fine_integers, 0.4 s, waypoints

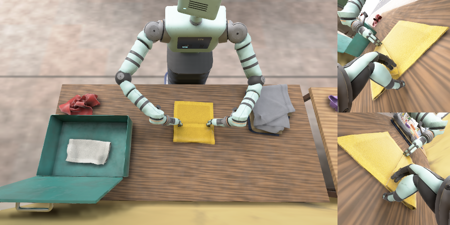R 542 -109 21, 0 1 -100, 5 100 1, 44, tips 12 12 104, 18 68 105, 3 68 105. L 545 141 20, 0 0 -100, 5 100 0, 44, tips 13 -11 104, 18 -68 105, 3 -68 105. Base. Camera 854 -129 1135, -33 -1 -94, -1 100 -1
54185,-10895,2057,712,31405,83,4390,1235,1154,10445,1785,6797,10525,348,6812,10503,54458,14129,2001,790,31387,-8,4432,1274,-1096,10441,1782,-6770,10525,333,-6807,10528,0,0,0

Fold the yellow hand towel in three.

54109,-12599,2051,694,31415,56,4402,1249,1118,10447,1785,6784,10525,347,6777,10501,54375,15805,1998,790,31388,8,4383,1285,-1090,10442,1777,-6808,10510,332,-6639,10534,3,24,1
